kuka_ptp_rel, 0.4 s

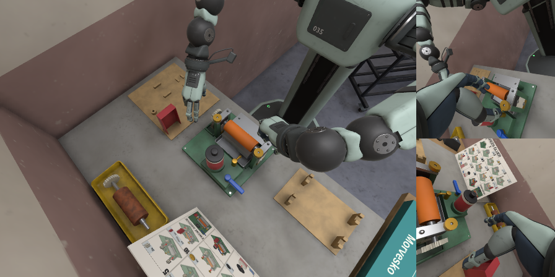R joints 142 18 24 100 12 -11 -34, 572 -130 191, 0 0 -100, 88 47 0, 81, tips 13 -9 104, 20 86 105, 5 88 105, -8 34 56. L joints 129 17 26 71 -18 -73 -88, 529 103 230, 1 0 -100, 39 92 0, 45, tips 12 -10 104, 20 -68 105, 5 -68 105, -8 -34 55. Torso joints 695. Base. Camera 779 166 715, -26 -34 -90, -72 69 -5

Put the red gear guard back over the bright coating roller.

R: PTP_REL {A1 -5.12, A2 0.72, A3 -4.20, A4 -10.40, A5 5.42, A6 0.86, A7 8.47}
L: PTP_REL {A1 23.78, A2 11.35, A3 -10.01, A4 23.87, A5 11.41, A6 17.08, A7 12.59}
L: GRIP(45.0)
